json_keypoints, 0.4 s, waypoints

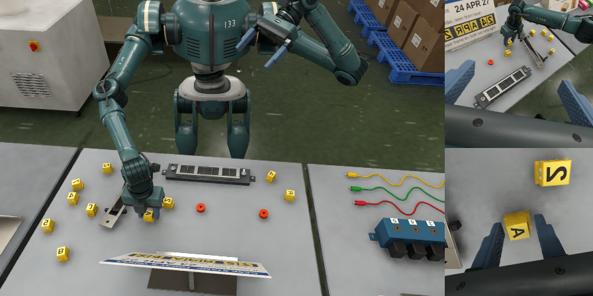R 603 -196 29, 0 0 -100, 10 100 0, 41. L 342 121 429, 47 -67 -58, -80 -60 5, 110. Base. Camera 1100 9 822, -71 3 -71, 2 100 2
{"right": {"points": [603.1, -196.2, 149.5, 599.7, -226.4, 29.4, 605.7, -165.7, 29.5]}, "left": {"points": [285.3, 201.7, 498.2, 289.8, 82.3, 432.2, 393.5, 160.5, 425.9]}, "base": [0.0, 0.0, 0.000]}

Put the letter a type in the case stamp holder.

{"right": {"points": [603.0, -196.2, 149.5, 601.6, -206.5, 29.5, 603.7, -185.6, 29.5]}, "base": [-0.2, -0.1, 0.000]}
